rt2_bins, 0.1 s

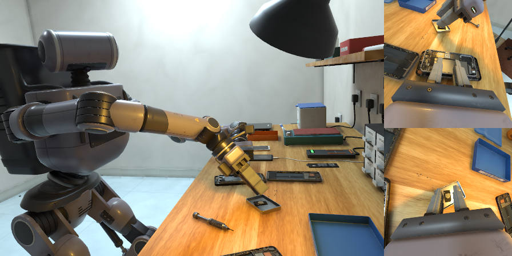R 676 -146 40, 66 -12 -75, 31 -86 41, 26. L 608 19 25, 15 -87 -47, -99 -17 -1, 28. Camera 729 -835 339, -30 94 -18, 95 29 -9

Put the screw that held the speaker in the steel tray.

0 127 129 132 128 128 128 183 128 128 128 128 128 128 179
